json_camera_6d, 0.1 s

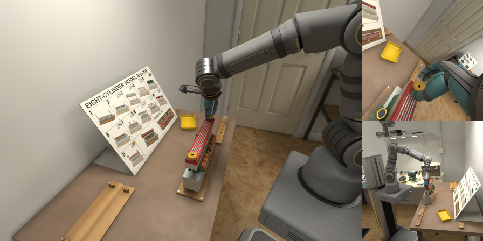R 107 -23 674, 0 84 54, 45 -48 75, 35, tips 13 15 105, 20 63 105, 5 63 105. Base. Camera 521, -1 -84 -54
{"arm": {"position": [0.107, -0.023, 0.674], "rotation": [-0.892, -0.242, 0.382, 0.452, -0.481, 0.751], "gripper": 0.035, "thumb": [0.013, 0.015, 0.105], "index": [0.020, 0.063, 0.105], "middle": [0.005, 0.063, 0.105]}, "base": [0.000, 0.000, 0.000]}

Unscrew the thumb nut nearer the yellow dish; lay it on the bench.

{"arm": {"position": [0.106, -0.021, 0.672], "rotation": [-0.352, -0.508, 0.786, 0.936, -0.199, 0.291], "gripper": 0.034, "thumb": [0.013, 0.016, 0.105], "index": [0.020, 0.062, 0.105], "middle": [0.005, 0.063, 0.105]}, "base": [0.000, 0.000, 0.000]}
